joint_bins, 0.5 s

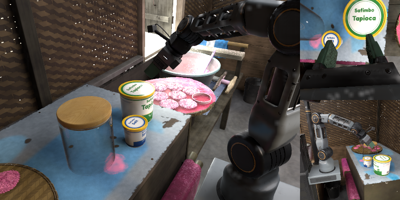R joints 32 -9 120 37 43 117, 446 -146 257, 63 9 -77, 16 -99 1, 61. Torso joints 530. Camera 74 540 583, 42 -75 -50, -87 -49 1

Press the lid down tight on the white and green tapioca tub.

129 123 133 131 129 126 255 128
